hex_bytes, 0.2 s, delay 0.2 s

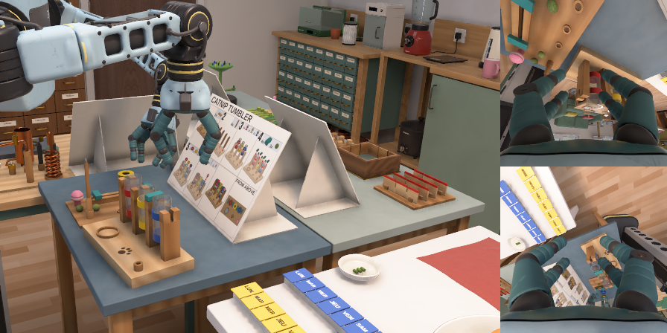R -100 330 909, 0 100 1, -99 0 -12, 45, tips 18 -31 131, 19 30 131, -19 31 131, -19 -30 131. L -239 500 1323, -22 89 -40, 90 3 -43, 49, tips 19 33 131, 19 -33 132, -19 -32 131, -19 32 131. Base. Camera 661, 1 36 93, 100 -4 0

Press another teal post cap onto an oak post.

80080080080080080097E8008008008008008008008008008008008008CD6438E78F87539D58FB800800800800800800800800800800800800800800800
